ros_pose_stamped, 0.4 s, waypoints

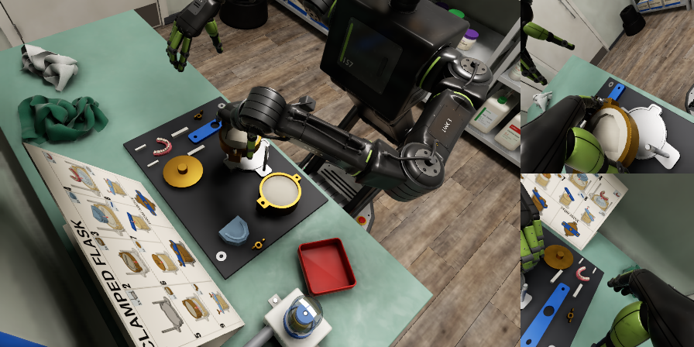R 448 -246 1097, 0 0 -100, 100 0 0, 96, tips 15 -12 123, 21 106 124, 4 106 125, -13 107 122, -28 104 102. L 483 -29 1020, 4 -2 -100, 33 94 -1, 95, tips 16 -1 126, 21 -112 120, 4 -111 124, -12 -106 121, -28 -104 102. Base. Camera 815 365 1618, -41 -40 -82, -76 64 7
right_pose: {position: {x: 0.4482, y: -0.2461, z: 1.0971}, orientation: {x: -0.707, y: -0.707, z: 0.002, w: 0.000}}
right_gripper: {position: 0.0960}
right_thumb: {thumb_x: 0.0150, thumb_y: -0.0121, thumb_z: 0.1231}
right_index: {index_x: 0.0211, index_y: 0.1057, index_z: 0.1242}
right_middle: {middle_x: 0.0040, middle_y: 0.1064, middle_z: 0.1253}
right_ring: {ring_x: -0.0125, ring_y: 0.1068, ring_z: 0.1216}
right_little: {little_x: -0.0282, little_y: 0.1044, little_z: 0.1022}
left_pose: {position: {x: 0.4830, y: -0.0286, z: 1.0196}, orientation: {x: 0.166, y: 0.986, z: -0.009, w: 0.020}}
left_gripper: {position: 0.0949}
left_thumb: {thumb_x: 0.0159, thumb_y: -0.0015, thumb_z: 0.1264}
left_index: {index_x: 0.0207, index_y: -0.1116, index_z: 0.1204}
left_middle: {middle_x: 0.0037, middle_y: -0.1111, middle_z: 0.1236}
left_ring: {ring_x: -0.0123, ring_y: -0.1065, ring_z: 0.1213}
left_little: {little_x: -0.0279, little_y: -0.1040, little_z: 0.1024}
base: {forward: 0.0000, left: 0.0000, turn_left: 0.000}

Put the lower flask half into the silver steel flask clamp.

right_pose: {position: {x: 0.4478, y: -0.2462, z: 1.0967}, orientation: {x: -0.708, y: -0.707, z: 0.003, w: 0.000}}
right_thumb: {thumb_x: 0.0149, thumb_y: -0.0120, thumb_z: 0.1231}
right_index: {index_x: 0.0211, index_y: 0.1056, index_z: 0.1243}
right_middle: {middle_x: 0.0039, middle_y: 0.1063, middle_z: 0.1253}
right_ring: {ring_x: -0.0126, ring_y: 0.1067, ring_z: 0.1216}
right_little: {little_x: -0.0282, little_y: 0.1043, little_z: 0.1022}
left_pose: {position: {x: 0.4652, y: -0.0355, z: 1.0216}, orientation: {x: 0.386, y: 0.922, z: -0.017, w: 0.014}}
left_gripper: {position: 0.0795}
left_thumb: {thumb_x: 0.0150, thumb_y: -0.0325, thumb_z: 0.1264}
left_index: {index_x: 0.0186, index_y: -0.0943, index_z: 0.1252}
left_middle: {middle_x: 0.0042, middle_y: -0.1001, middle_z: 0.1255}
left_ring: {ring_x: -0.0109, ring_y: -0.1021, ring_z: 0.1222}
left_little: {little_x: -0.0279, little_y: -0.1042, little_z: 0.1027}
base: {forward: 0.0001, left: -0.0002, turn_left: 0.000}
